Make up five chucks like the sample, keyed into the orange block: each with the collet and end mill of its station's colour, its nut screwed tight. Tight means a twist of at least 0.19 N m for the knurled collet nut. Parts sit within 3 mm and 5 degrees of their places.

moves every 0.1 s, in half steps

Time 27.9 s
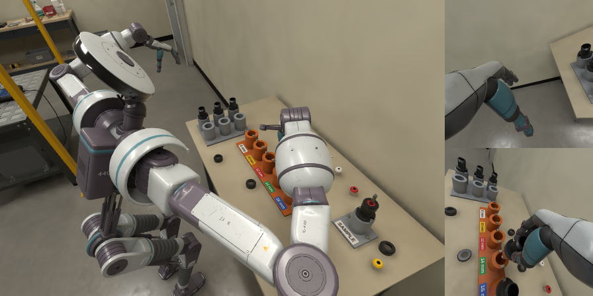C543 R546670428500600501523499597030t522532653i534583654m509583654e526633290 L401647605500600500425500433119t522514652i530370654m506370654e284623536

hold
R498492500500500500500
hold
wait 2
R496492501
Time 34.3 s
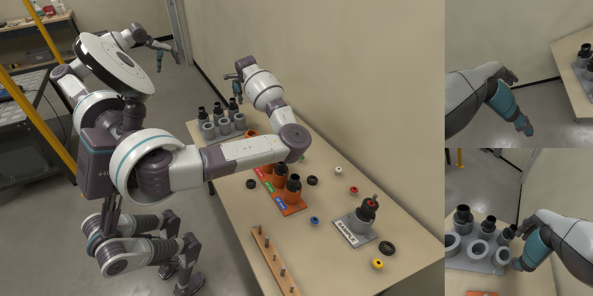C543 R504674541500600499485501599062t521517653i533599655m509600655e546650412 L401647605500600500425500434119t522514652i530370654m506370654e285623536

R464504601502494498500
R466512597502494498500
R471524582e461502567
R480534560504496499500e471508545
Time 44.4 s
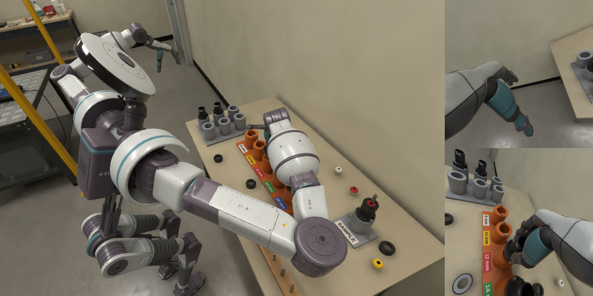C543 R536689451499600500522501597030t521531653i534581654m509582654e540646312 L402647605500600500425500434119t522514652i530370654m506370654e285623536

R498540498
R498530500e497502496
R500516500500492500500
R500502500500484500500
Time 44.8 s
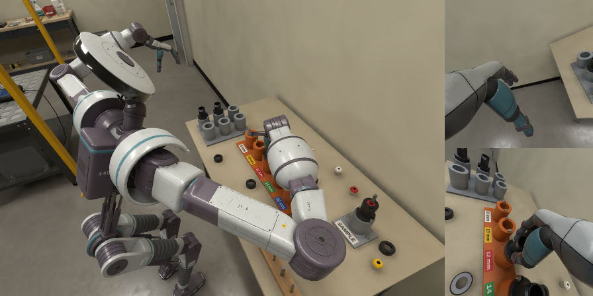C543 R536696451499600500521500598030t521531653i534581654m509581654e540647311 L401647605500600500425500434119t522514652i530370654m506370654e285623536

R498498498500480500500
R500498498500480500500
R500498500500478500500
R500500500500480500500
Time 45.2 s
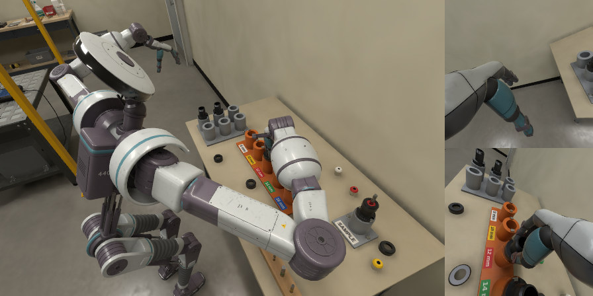C543 R536697451499600500504500600030t522531653i534581654m509581654e540648311 L401647605500600500425500434119t522514652i530370654m506370654e285623536

R498498500500494500500
R498496498500510500500
R496494499500516500500t499530491
R498494498500514500500
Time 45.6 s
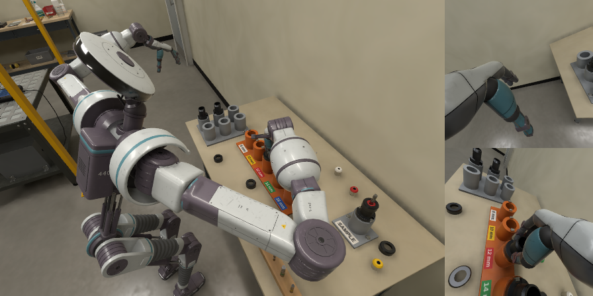C543 R536697451499600500509500600030t521531653i534581654m509582654e540648311 L401647605500600500425500434119t522514652i530370654m506370654e285623536

R498494498500508500500
hold
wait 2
R500500500t501515496i499493498m500492497
R500498500t500500499i500499500m500499500
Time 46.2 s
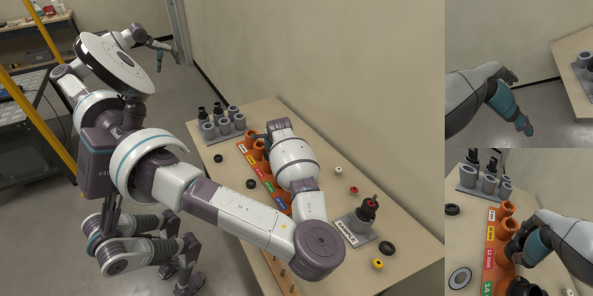C543 R536698451499600500512500599030t520531653i534581654m509582654e539648311 L401647605500600500425500434119t522514652i530370654m506370654e285623536

Rt500499500i500501500m500501500
R498492498
R498470498i500501500m500501500
R498446500t501500500i500501500
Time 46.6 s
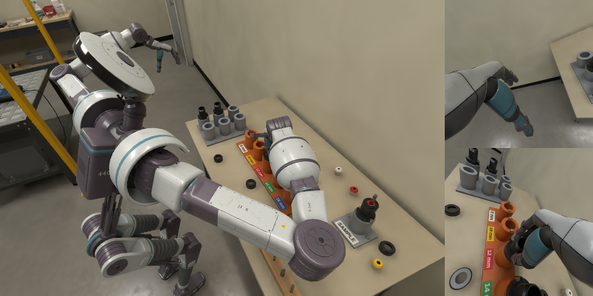C543 R536695451499600500512500599035t520529653i534583654m509585655e540648311 L401647605500600500425500434119t522514652i530370654m506370654e285623536

R495426509t500496500i500505500m500505500e511482516
R488422522500502500500t501492500i499509500m500509499e519482531
R470438550t501491500i499511500m500511499
R454462577t501491500i500511500m500510500
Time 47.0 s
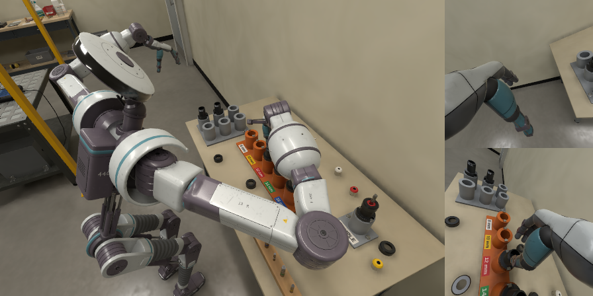C543 R533680456499600500513500599050t520522653i534592654m509593654e543645318 L401647605500600500425500434119t522514652i530370654m506370654e285623536

R447476592i500507500
R445484594
R443490593e530514619
R443492593t501500500e524510618
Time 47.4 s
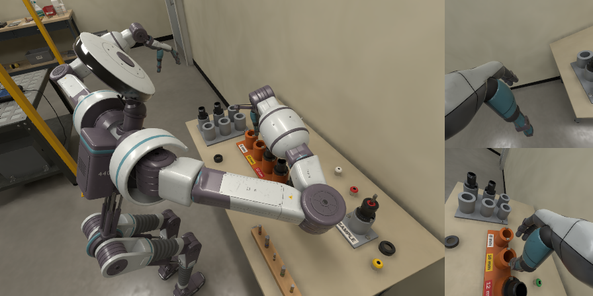C543 R522677475499600499513501599062t521516653i534599654m509599655e551650342 L401647605500600500425500434119t522514652i530370654m506370654e285623536

R440494591e518510619
R443496593502502500500e512510618
R443496593
R443496593
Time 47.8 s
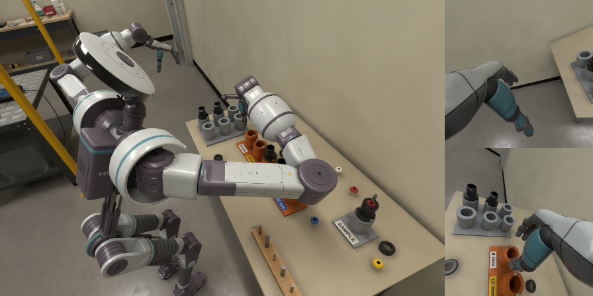C543 R510676495499600500514501599062t522517653i534599654m509599655e554651368 L401647605500600500425500433119t522514652i530370654m506370654e285623536

R443496593
R443496593e487498616
R443496593e482494612
R443494593e478494609
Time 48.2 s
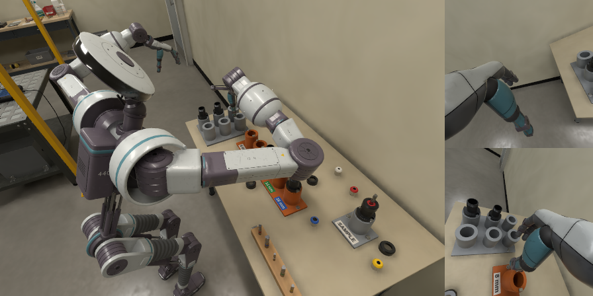C543 R498675514499600500514501599062t522517653i534599654m509599655e552651393 L401647605500600500425500433119t522514652i530370654m506370654e285623536

R442496591
R444496591502502498500
R445498593
R443500593e459494596
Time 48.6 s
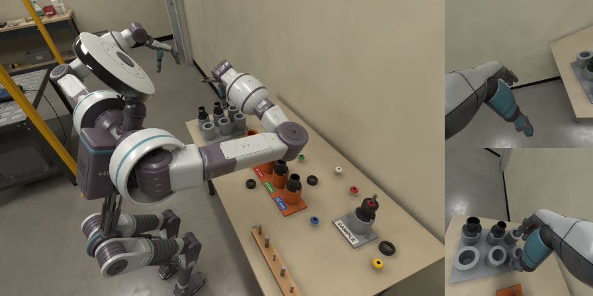C543 R486674534500600499515501599062t522517653i534599654m509599655e545651416 L401647605500600500425500434119t522514652i530370654m506370654e285623536

R443504593e456492591
R446510588e453496585
R455524572e458510566
R469534554e469516544
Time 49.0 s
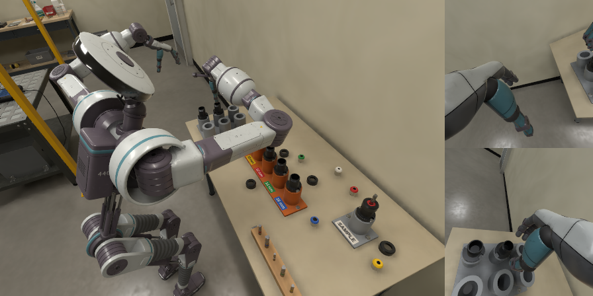C543 R475676552500600499514501599062t522517653i534599654m509599655e535650434 L401647605500600500425500433119t522514652i530370654m506370654e285623536

R485528529e485514519
R495516509
hold
hold
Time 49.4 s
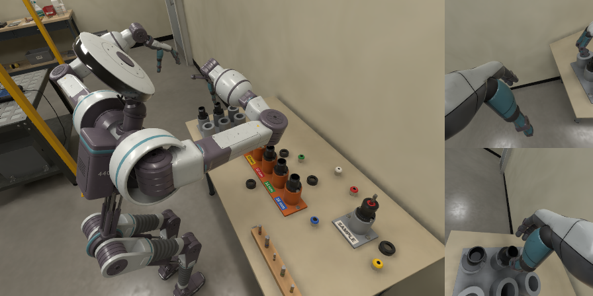C543 R472680556500600500514500599062t522517653i534599654m509599655e533652437 L401647605500600500425500434119t522514652i530370654m506370654e285623536

hold
hold
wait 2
R502500500
hold
